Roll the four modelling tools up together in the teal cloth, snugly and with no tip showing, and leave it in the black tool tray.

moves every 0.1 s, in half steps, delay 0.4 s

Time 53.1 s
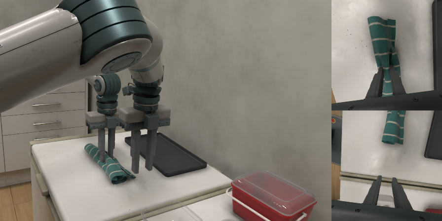C516 R496597428500600500585500553031e485503347 L462618480500600500584500554019e397525529

L502460501
L512440507
L521434512
L530442517
L533458517
L525474513
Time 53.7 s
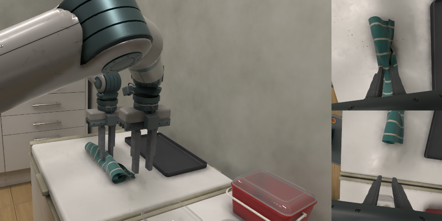C516 R496597428500600500585500553031e485503347 L462614480500600500584500554019e396523529

hold
hold
hold
hold
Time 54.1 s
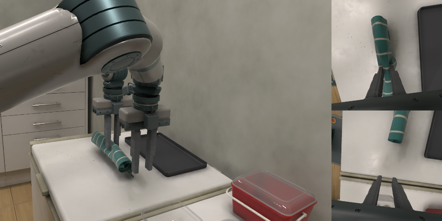C516 R496597428500600500585500553031e485503347 L467606483500600500584500554019e396519528

hold
hold
hold
hold
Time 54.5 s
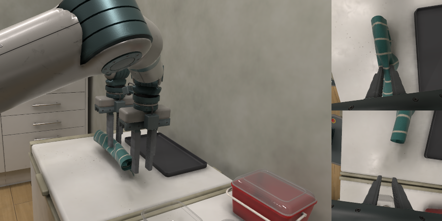C516 R496597428500600500585500553031e485503347 L468605484500600500584500554019e396519527

hold
hold
hold
hold
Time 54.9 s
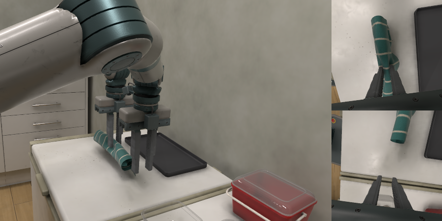C516 R496597428500600500585500553031e485503347 L468605484500600500584500554019e396519527

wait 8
L519502511
L543506526e529510488
L567512541e542516481
L579514549e551520477
L581512550e551524477
L577508549e550522474
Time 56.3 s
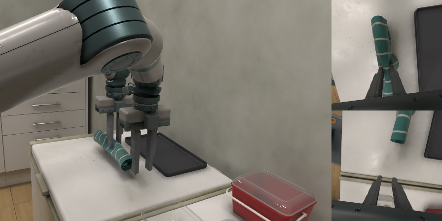C516 R496597428500600500585500553031e485503347 L468605484500600500584500554019e397519527

L571504546
L570502544
L569510542
L566520540
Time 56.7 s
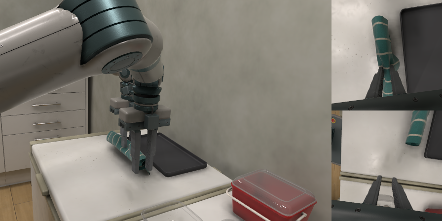C516 R496597428500600500585500553031e485503347 L480607492499600499584501554019e404522524

L563524540
L563522540e556532461
L563514540
L560510537
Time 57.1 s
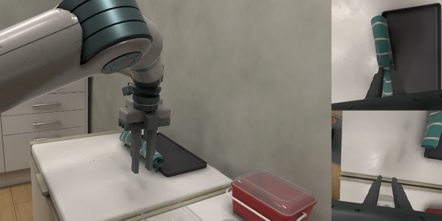C516 R496597428500600500585500553031e485503347 L492609500500600499584501554019e411526520

L545514527
L528518516
L510516506
hold
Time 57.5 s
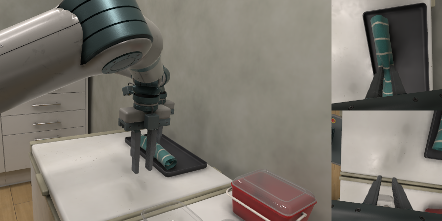C516 R496597428500600500585500553031e485503347 L502613506500600499584501554019e419531515

hold
L498498499
hold
hold
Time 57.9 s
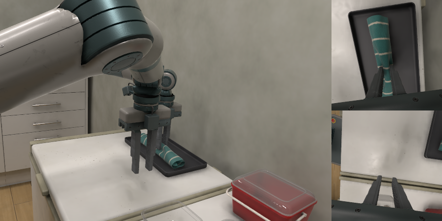C516 R496597428500600500585500553031e485503347 L510616511500600500584500554019e425535511

hold
hold
hold
hold
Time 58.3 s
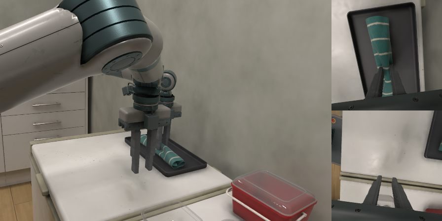C516 R496597428500600500585500553031e485503347 L510616511500600500584500554019e425535511

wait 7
L498496499500500500511
L498496499500500500517
L497494497
L498492496500500500510
L497474497
L497452497
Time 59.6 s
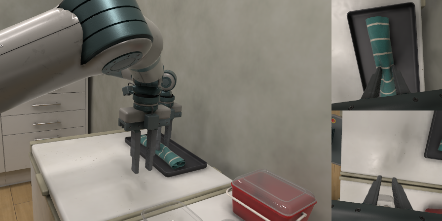C516 R496597428500600500585500553031e485503347 L510616511500600500584500554036e425535511

L492424494
L485404487e491450495
L468398479e479436503
L453400468e466436513
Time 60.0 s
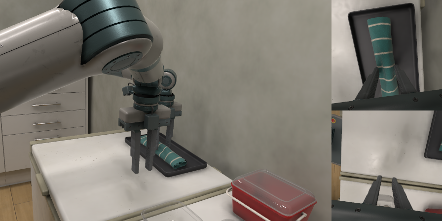C516 R496597428500600500585500553031e485503347 L510614511500600500584500554046e425535511

L441410461e456442521
L435420459
L443434462
L455450470
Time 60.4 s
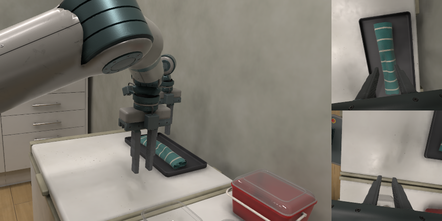C516 R496597428500600500585500553031e485503347 L507600509501600500584500554046e422527511

L473470480
hold
hold
hold
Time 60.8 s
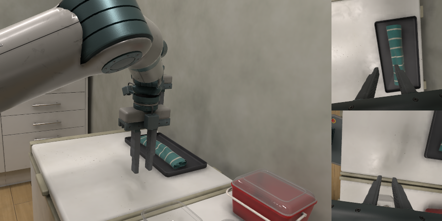C516 R496597428500600500585500553031e485503347 L497587503501600500584499554046e413517516

hold
hold
hold
hold
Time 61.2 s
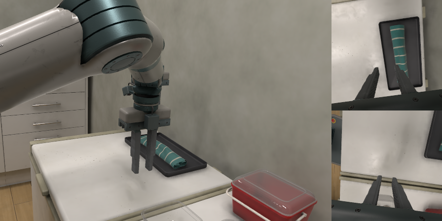C516 R496597428500600500585500553031e485503347 L495585501500600500584500555046e411515517

hold
hold
hold
hold
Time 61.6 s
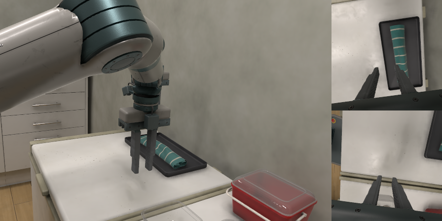C516 R496597428500600500585500553031e485503347 L495585501500600500584500554046e411515517

hold
hold
hold
hold
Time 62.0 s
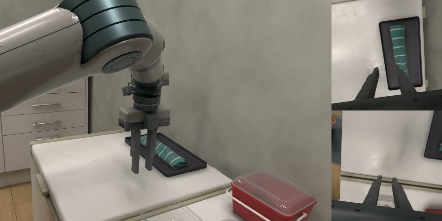C516 R496597428500600500585500553031e485503347 L495585501500600500584500554046e411515517

done
